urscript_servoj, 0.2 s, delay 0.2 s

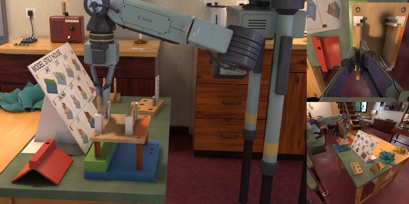R joints -88 105 72 102 70 103 76, 613 259 193, 1 -1 -100, -100 9 -1, 5. Torso joints 618. Base. Camera 485 1316 510, -1 -95 -30, -100 1 1
servoj([-1.5393, 1.8384, 1.2563, 1.7843, 1.2248, 1.7925, 1.3345])
rq_move(245)
set_torso([0.618])
set_base([0.000, 0.000, 0.0000])

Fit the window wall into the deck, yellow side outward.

servoj([-1.5511, 1.7929, 1.3029, 1.8339, 1.2738, 1.7474, 1.3216])
rq_move(255)
